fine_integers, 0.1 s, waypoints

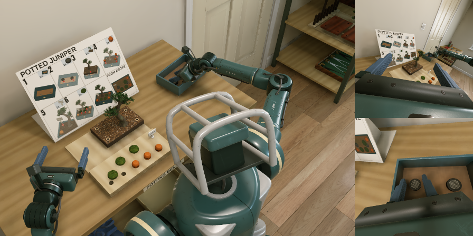R 613 -404 870, 70 22 -68, 31 -95 1, 42. L 405 229 1107, 66 -75 -7, -75 -66 4, 110. Base. Camera -284 447 1957, 48 -47 -74, -70 -72 0
61295,-40379,86970,-27425,-4369,-11953,4171,40459,22940,110660,17909,-7686,16411,11000,0,0,0

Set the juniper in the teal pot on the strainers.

60659,-39650,91789,-26522,-5623,-12243,4171,40458,22957,110656,17912,-7683,16411,11000,-17,-21,0
